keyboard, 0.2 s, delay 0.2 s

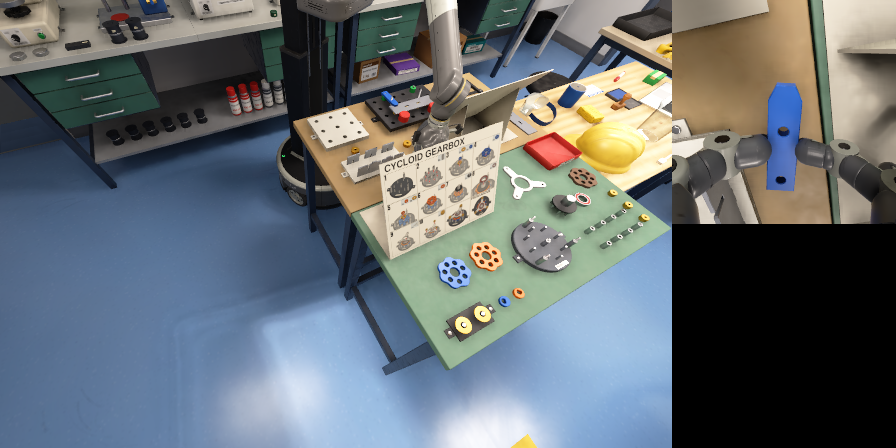R 331 715 706, 1 100 -4, 23 -4 -97, 18, tips 0 -22 158, 30 103 173, 0 19 160, -30 100 174. Base. Camera 1588, 3 84 54, 100 -4 0

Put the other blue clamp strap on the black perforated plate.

> a22 r10 w30 e2 x15 index 0 -3 2 ring 0 -1 1
